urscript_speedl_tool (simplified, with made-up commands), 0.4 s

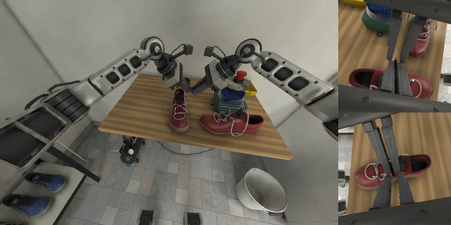R 109 270 404, -61 77 20, 6 -21 98, 15. L 79 265 405, 63 77 12, -6 21 -98, 4. Base. Camera 432, 0 71 71, 100 0 0

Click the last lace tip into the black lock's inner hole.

right: speedl(in_tool([-0.043, -0.003, -0.037, -0.01, 0.07, -0.02]), a=5)
right: rq_move(221)
left: speedl(in_tool([-0.002, -0.005, -0.001, -0.01, -0.09, 0.13]), a=5)
left: rq_move(255)
set_base([0.000, 0.000, 0.000])
